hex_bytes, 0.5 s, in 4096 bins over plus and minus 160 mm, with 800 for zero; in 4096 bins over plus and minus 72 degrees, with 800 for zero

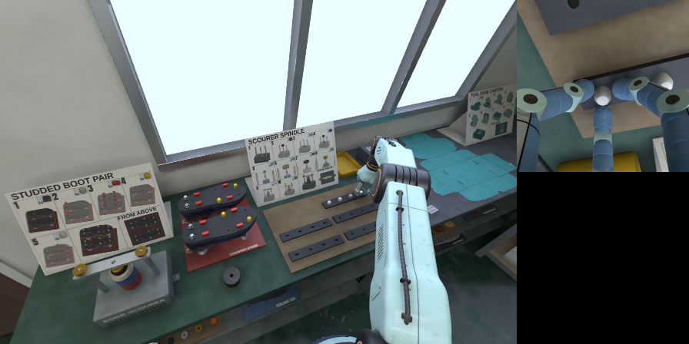R 466 735 660, 0 100 1, -91 0 42, 21, tips 0 -18 147, 16 9 147, -16 9 146. Base. Camera 767, 0 68 73, 100 0 0

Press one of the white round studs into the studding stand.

800800800800800800FFF8008447E27A57CD7CF84C7CB7CF800800800
